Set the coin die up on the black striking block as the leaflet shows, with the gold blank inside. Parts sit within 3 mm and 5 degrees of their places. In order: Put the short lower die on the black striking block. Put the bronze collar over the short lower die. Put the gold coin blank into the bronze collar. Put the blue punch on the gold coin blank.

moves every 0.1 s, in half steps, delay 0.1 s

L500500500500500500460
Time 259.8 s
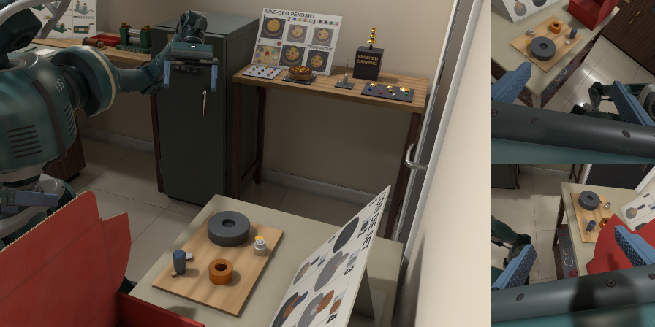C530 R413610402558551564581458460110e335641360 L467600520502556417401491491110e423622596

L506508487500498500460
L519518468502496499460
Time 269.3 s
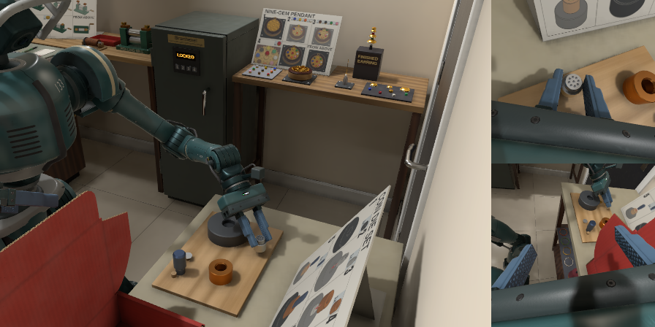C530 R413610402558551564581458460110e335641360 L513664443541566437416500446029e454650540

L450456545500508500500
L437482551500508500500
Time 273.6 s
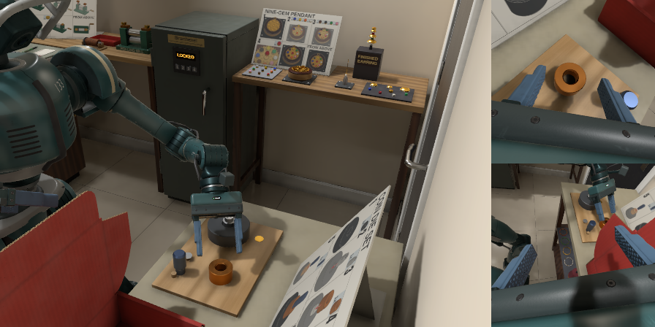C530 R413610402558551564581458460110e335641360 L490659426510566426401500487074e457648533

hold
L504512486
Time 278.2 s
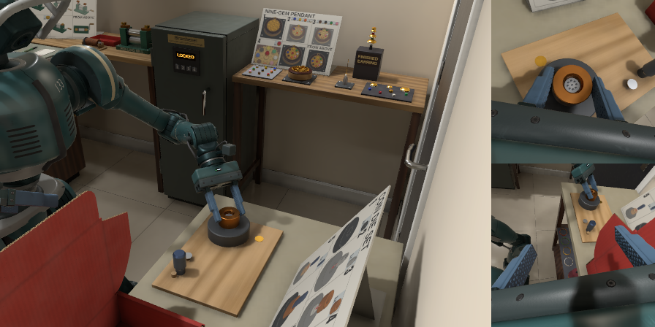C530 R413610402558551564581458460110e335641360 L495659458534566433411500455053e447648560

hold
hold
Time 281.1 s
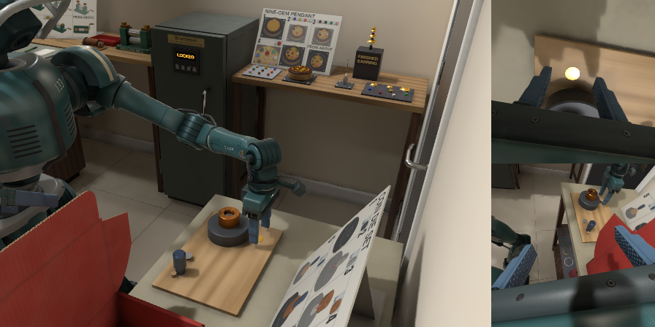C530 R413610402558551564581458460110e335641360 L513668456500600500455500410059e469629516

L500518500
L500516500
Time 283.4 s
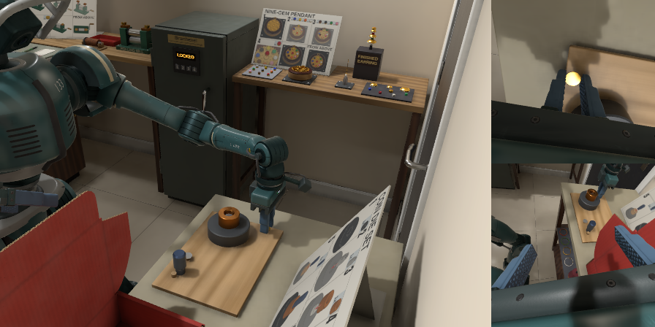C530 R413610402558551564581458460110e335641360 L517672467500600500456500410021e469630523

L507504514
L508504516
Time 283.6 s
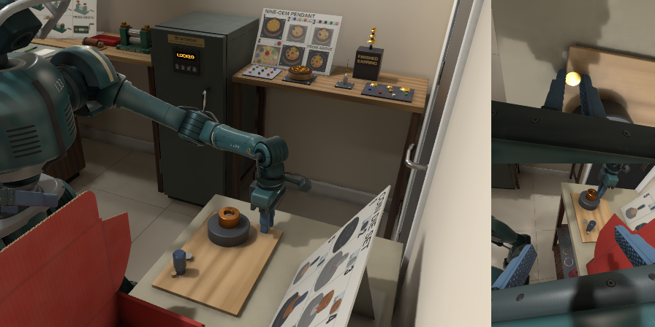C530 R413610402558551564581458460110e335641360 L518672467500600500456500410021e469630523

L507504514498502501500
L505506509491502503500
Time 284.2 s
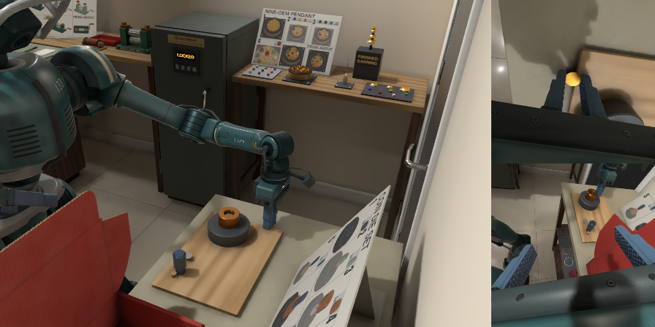C530 R413610402558551564581458460110e335641360 L519673470495599488455487411021e469631528

L500508500496500501500
L500498500
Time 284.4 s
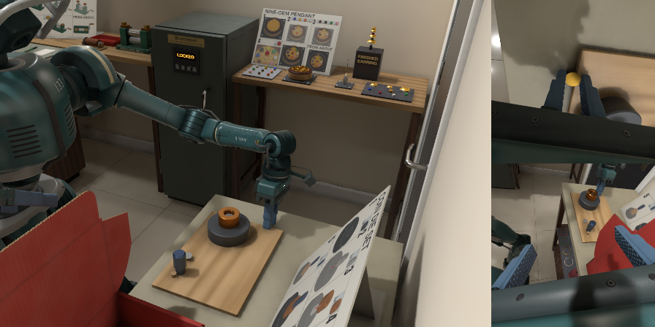C530 R413610402558551564581458460110e335641360 L519673470492598483456481412021e468631529

L500488500
L500468500
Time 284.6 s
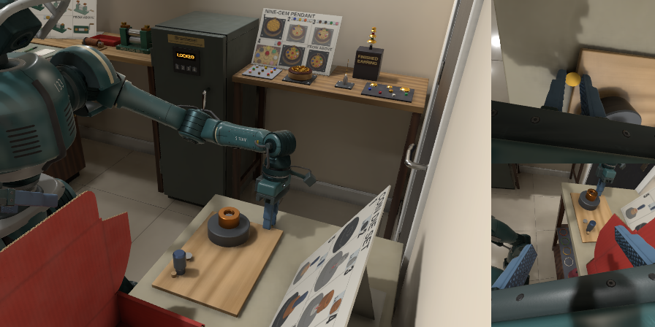C530 R413610402558551564581458460110e335641360 L519673470492598483456481412021e468632530

L497450499502504499500
L488438496505514496500e510480492
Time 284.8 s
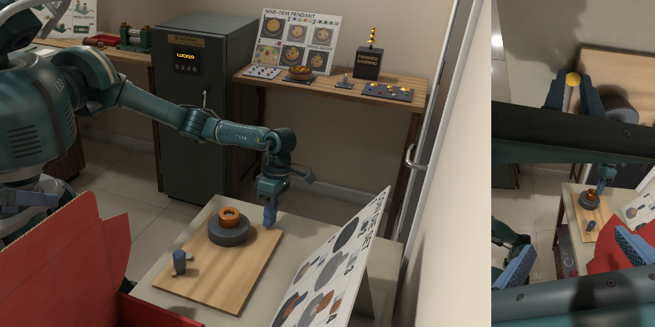C530 R413610402558551564581458460110e335641360 L519670470492598483456481412021e469631530

L476432491508522493500e511474496
L461440484510528492500e513466506
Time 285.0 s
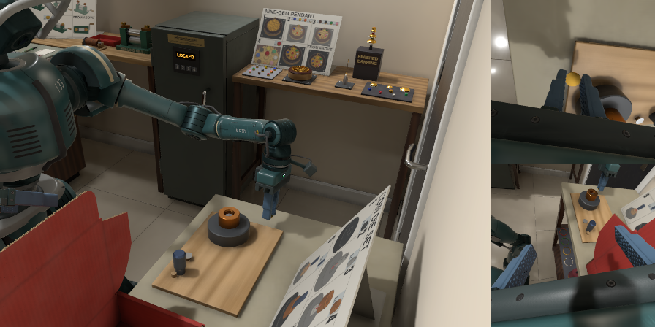C530 R413610402558551564581458460110e335641360 L518663470493599485451483414021e470628529

L447458480512530492500e514462510
L435478478513530494500e510468511
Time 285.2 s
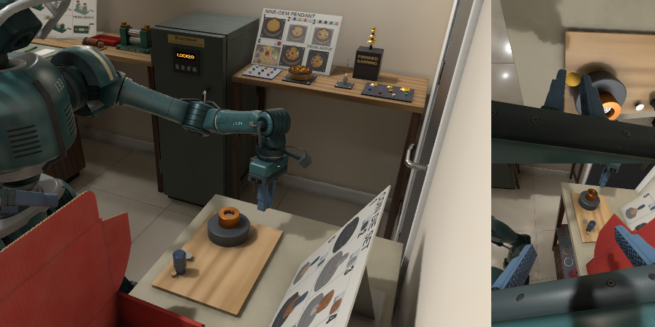C530 R413610402558551564581458460110e335641360 L516658469494599488445487417021e471625530

L432490475511530494500e509470507
L436498473509526495500e508472504
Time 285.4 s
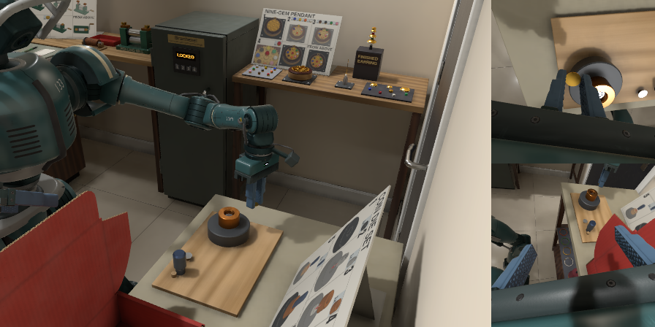C530 R413610402558551564581458460110e335641360 L507653466497600494433494426021e472621531

L443502477507520496500e507474502
L459508485504510499500e504482501
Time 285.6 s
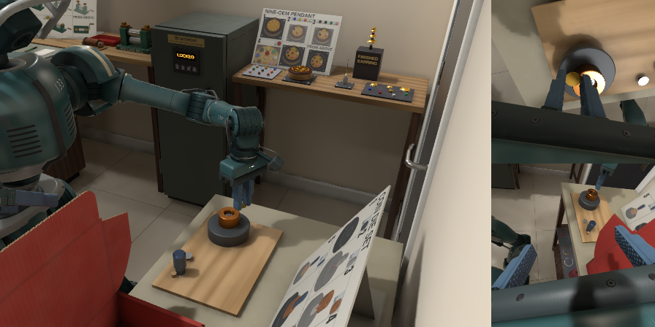C530 R413610402558551564581458460110e335641360 L500653463499600498426498433021e473618531

L475510489e503490497
L488506496
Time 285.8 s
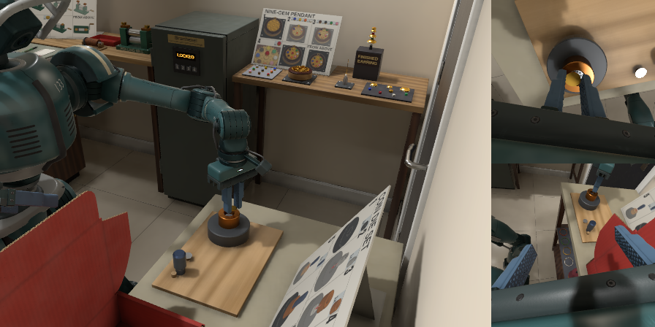C530 R413610402558551564581458460110e335641360 L496653461501600500423500436021e474616532

L497502499500502500500
L500500500
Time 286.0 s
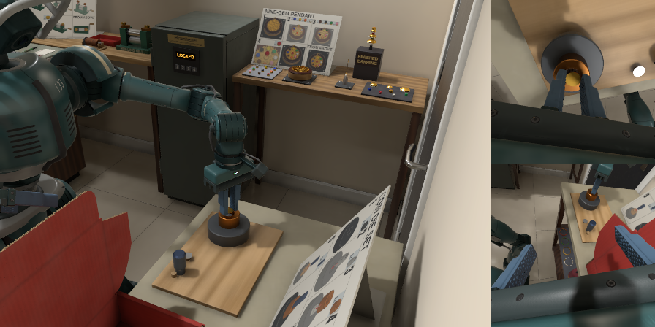C530 R413610402558551564581458460110e335641360 L494655460500600500423500436021e474615532

hold
hold
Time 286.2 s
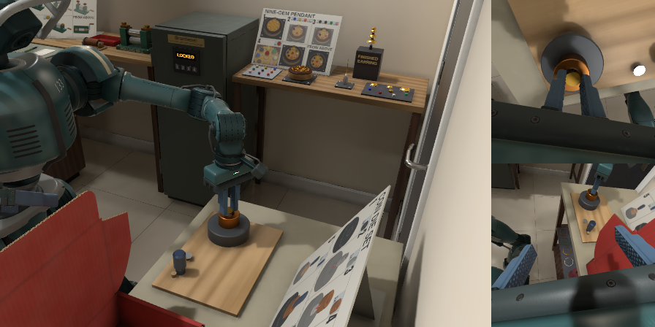C530 R413610402558551564581458460110e335641360 L494655460500600500422500437021e474615532

L501504502
L503510503
hold
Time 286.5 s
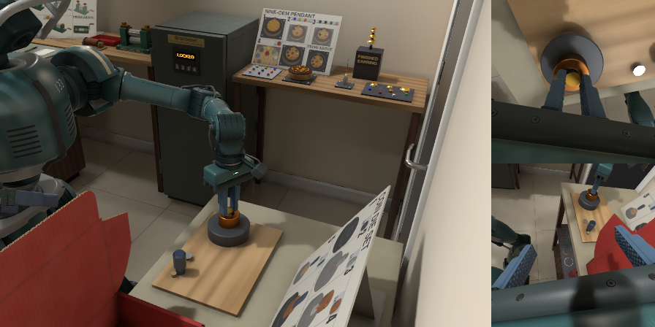C530 R413610402558551564581458460110e335641360 L494655461500600500422500437021e474615532

hold
hold
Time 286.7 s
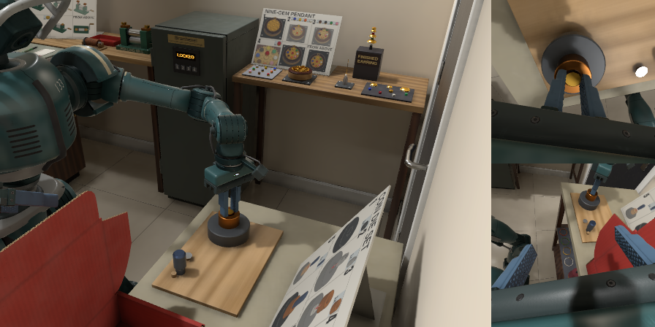C530 R413610402558551564581458460110e335641360 L494656461500600500422500437021e474616532

L500500500500500500529
hold
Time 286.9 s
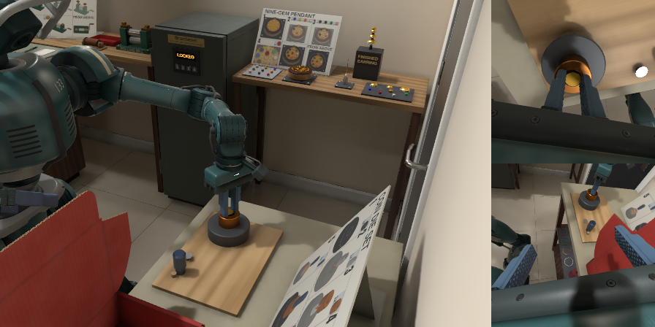C530 R413610402558551564581458460110e335641360 L494656461500600500422500437021e474616532

hold
hold
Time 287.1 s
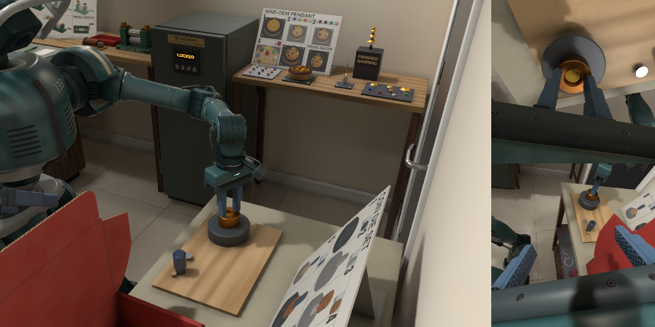C530 R413610402558551564581458460110e335641360 L494656461500600500422500437036e474616532

hold
hold
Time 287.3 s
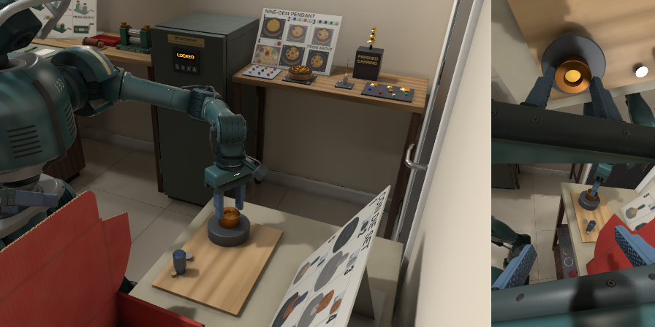C530 R413610402558551564581458460110e335641360 L494656461500600500422500437050e474616532

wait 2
L492486494e504484499
L485472488497500499500e507472496
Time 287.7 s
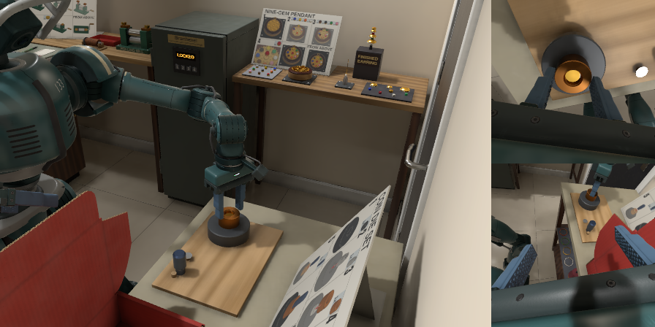C530 R413610402558551564581458460110e335641360 L494656461500600500422500437050e474616532

L476472474487504494500e504480505
L469484464477510489500
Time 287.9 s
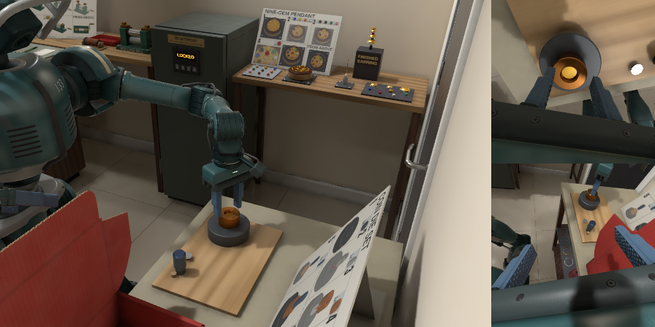C530 R413610402558551564581458460110e335641360 L493653460501600500423500437050e474613532

L466494463473514488500
L471498464470516487500
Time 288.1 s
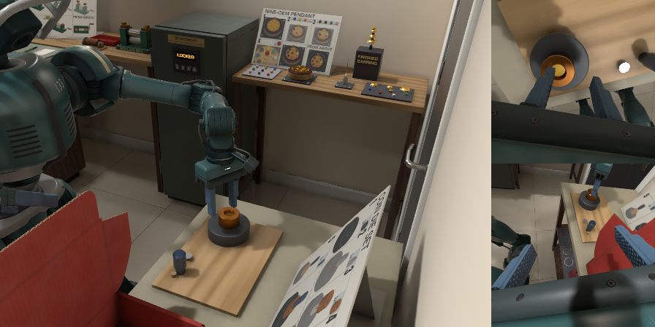C530 R413610402558551564581458460110e335641360 L491651457503600494421499439050e474612533

L473500465469514485500
L474504467469514485500e488532525
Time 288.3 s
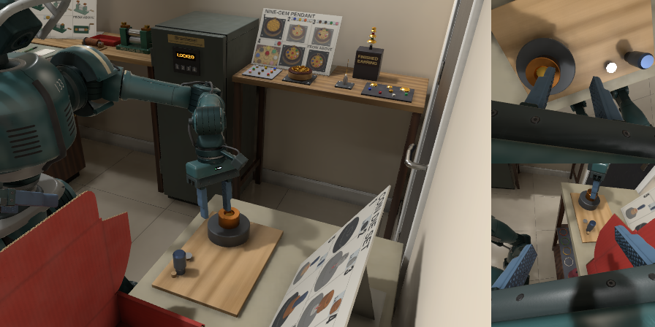C530 R413610402558551564581458460110e335641360 L486651452509598480417496445050e474614536

L474502469470514487500e486536522
L475502471472514486500
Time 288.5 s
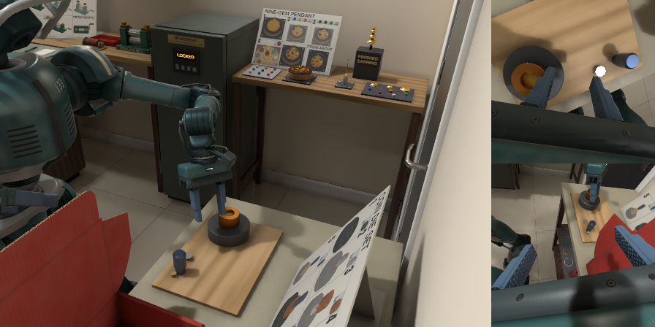C530 R413610402558551564581458460110e335641360 L483651448513594469414495450050e473618538

L475502471471514484500
L475500471469514485500
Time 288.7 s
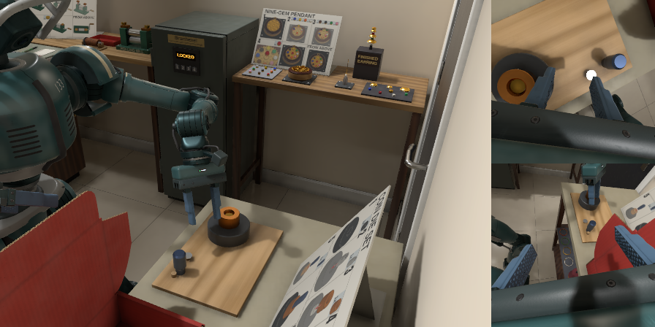C530 R413610402558551564581458460110e335641360 L481652445516590458411495455050e471621541

L475500471470514487500
L472500469470514487500
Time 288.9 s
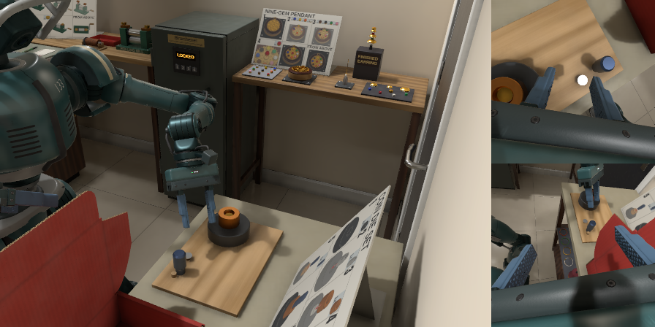C530 R413610402558551564581458460110e335641360 L478652441518583448408495461050e470624544

L472500467469514485500
L469502466469514485500
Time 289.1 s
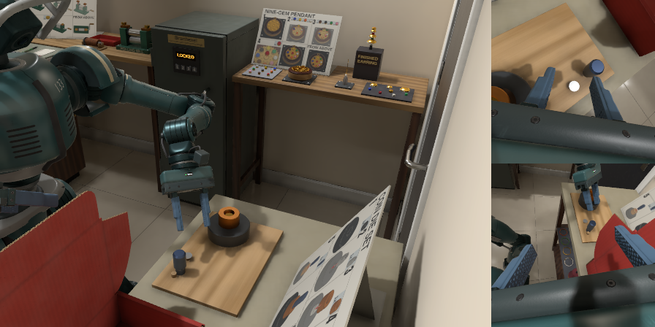C530 R413610402558551564581458460110e335641360 L475652438519576438406496466050e468627546

L467504467472514486500
L468502469477512489500
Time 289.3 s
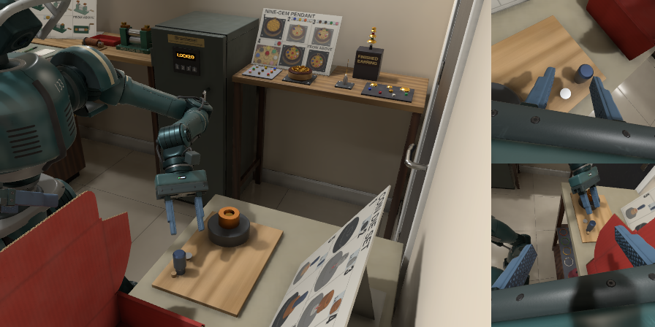C530 R413610402558551564581458460110e335641360 L472652434519567429404498472050e466631547

L480502479487506494500
L494500494495502498500
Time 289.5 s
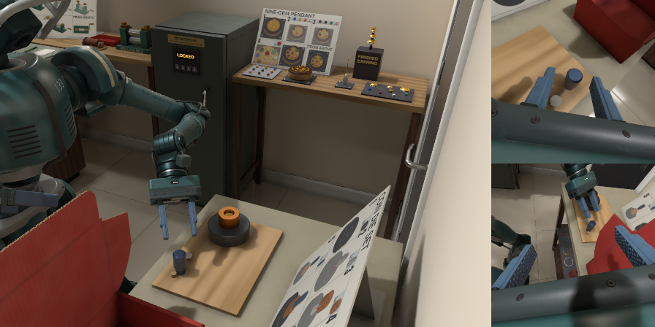C530 R413610402558551564581458460110e335641360 L468652431519560422403500477050e464634547

hold
hold
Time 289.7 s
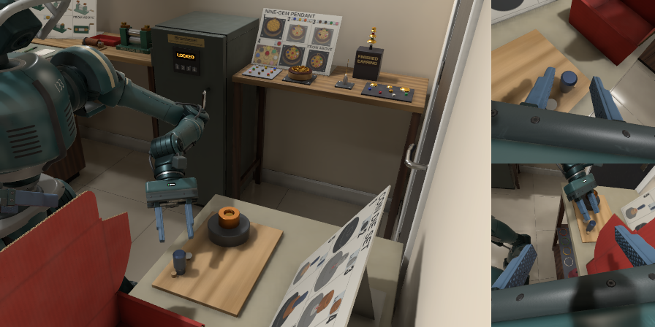C530 R413610402558551564581458460110e335641360 L467652430519558421403500477050e463635547

L507514483
L512528468
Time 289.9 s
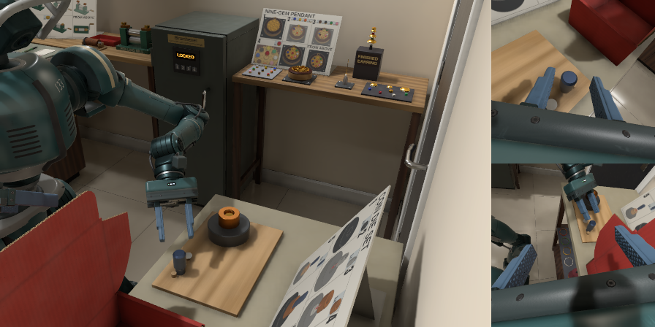C530 R413610402558551564581458460110e335641360 L467652430519558421403500477050e463635547

L509540471
L505544484
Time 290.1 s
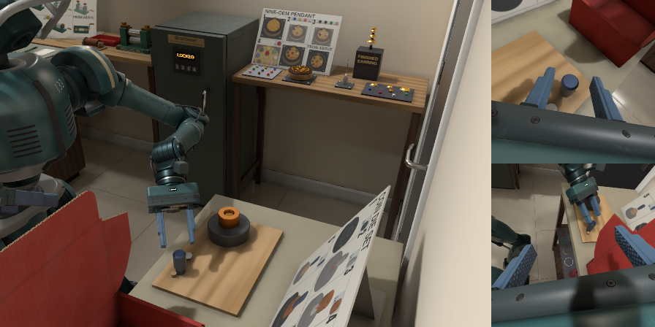C530 R413610402558551564581458460110e335641360 L469655427518558421403500478050e463637544

L502538493
L501524497e496504501
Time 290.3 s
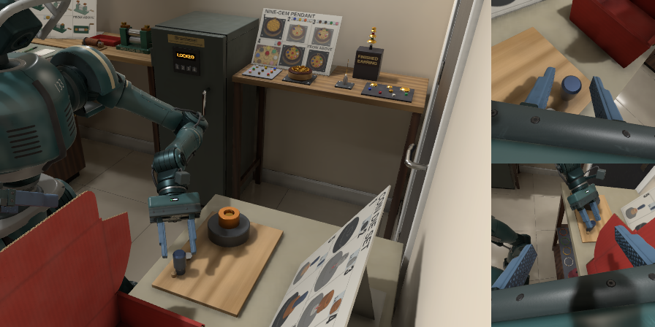C530 R413610402558551564581458460110e335641360 L469660425518558421403500478050e462639543

L500512500
hold
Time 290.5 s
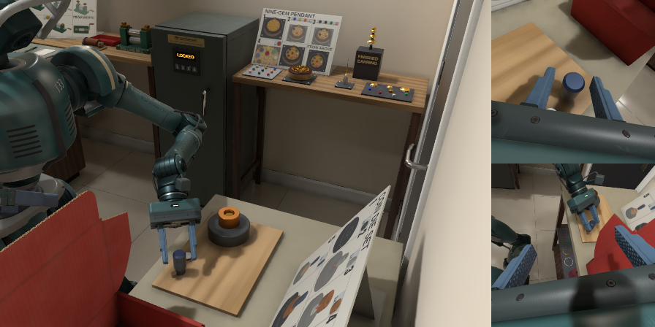C530 R413610402558551564581458460110e335641360 L469663424518558421403500478050e461640543

hold
L500500500501500502469
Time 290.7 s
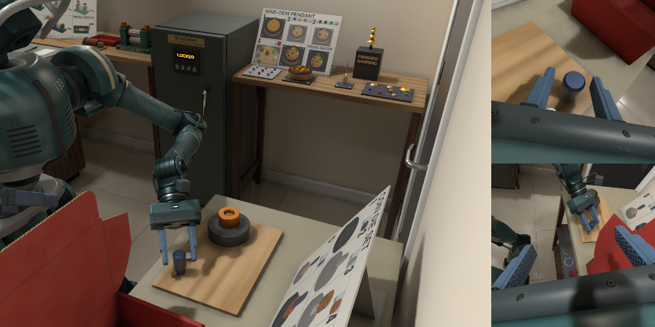C530 R413610402558551564581458460110e335641360 L469664424519558421403500478050e461640543

hold
L500500500500500500500
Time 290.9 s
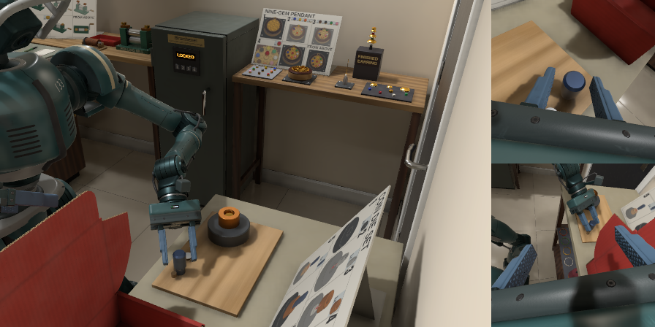C530 R413610402558551564581458460110e335641360 L469664424518558421403500478046e462640543

hold
hold
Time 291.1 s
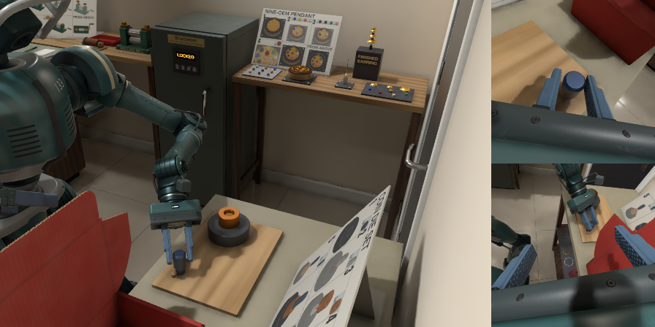C530 R413610402558551564581458460110e335641360 L469664424518558421403500478029e462640543

hold
L500490500
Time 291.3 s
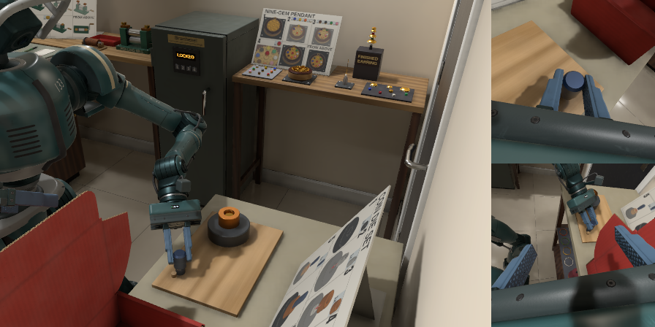C530 R413610402558551564581458460110e335641360 L469664424518558421403500478028e462640543

L500472500
L504446505500498500500
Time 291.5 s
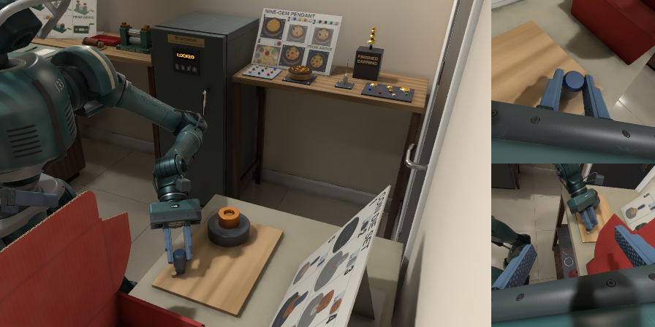C530 R413610402558551564581458460110e335641360 L469662424518558421403500477027e462640543

L508426512500494500500
L522422528500490500500
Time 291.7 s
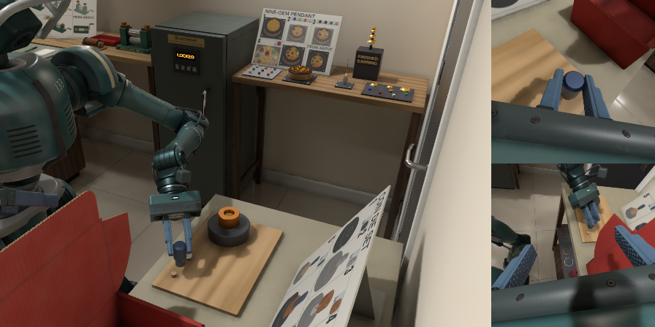C530 R413610402558551564581458460110e335641360 L470656425519559421403500476027e463638543

L538436548499486498500
L550456565499484498500e501466557
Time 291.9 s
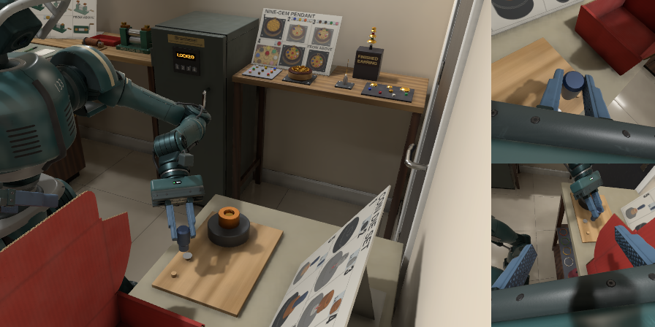C530 R413610402558551564581458460110e335641360 L472649427521559422404500473027e465634544

L555478574500484500500e492468568
L558492575498484501500e482474572
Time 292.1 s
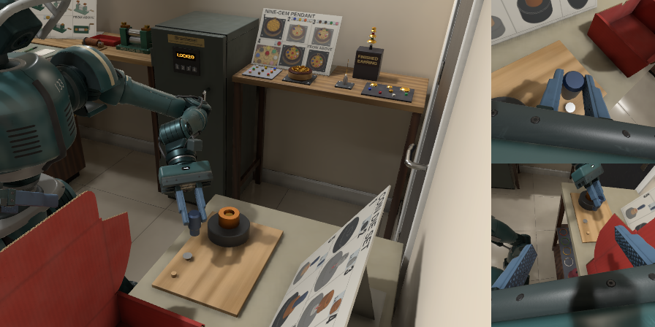C530 R413610402558551564581458460110e335641360 L479644436528558424406500466027e465630550

L561496578500482500500e478472571
L554498572500486500500
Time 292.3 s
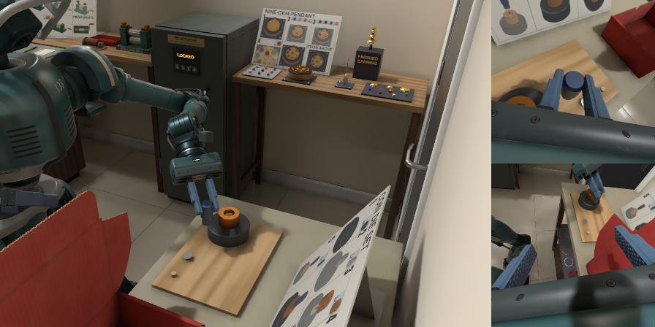C530 R413610402558551564581458460110e335641360 L485643445532558425408500460027e463627558

L547502562500490500500
L538506550500492500500
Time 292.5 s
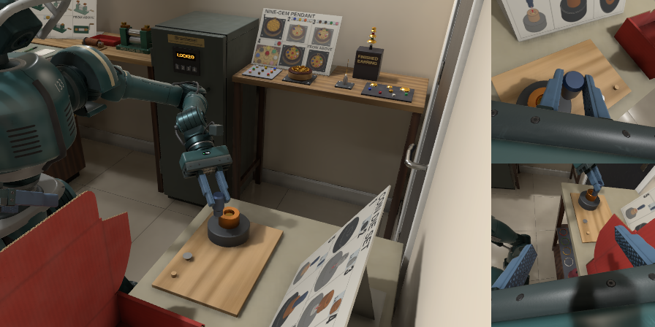C530 R413610402558551564581458460110e335641360 L491643453536558427410500456027e461624565

L524506534
L512506517
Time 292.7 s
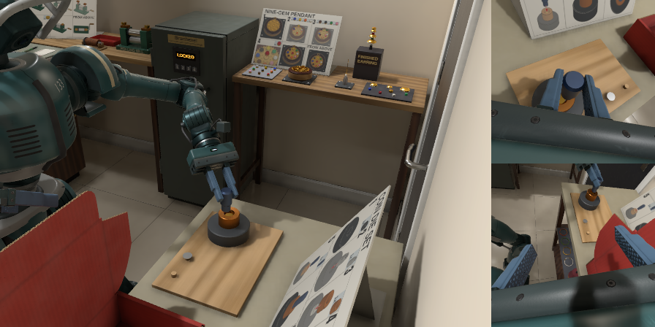C530 R413610402558551564581458460110e335641360 L495644458538558428412499453027e458623570

L504502505
hold
